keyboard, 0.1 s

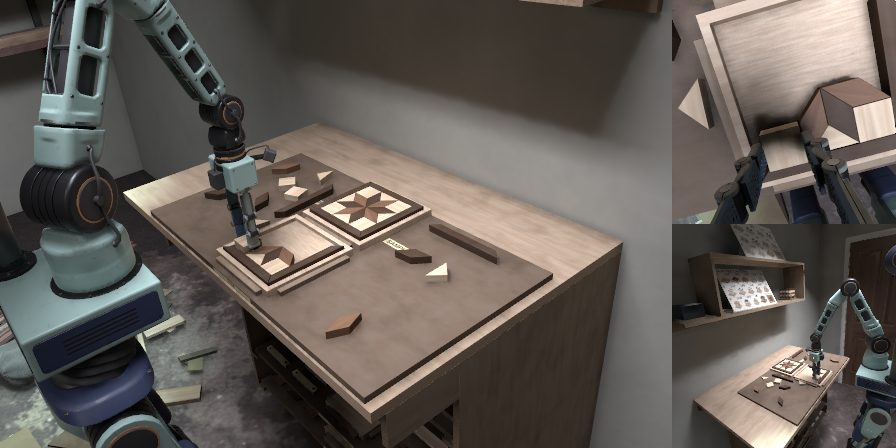R -260 664 1136, 0 100 -1, 60 -1 -80, 43. Base. Camera 736, -5 50 86, 100 10 0

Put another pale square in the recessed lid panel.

> f2 s1 x8
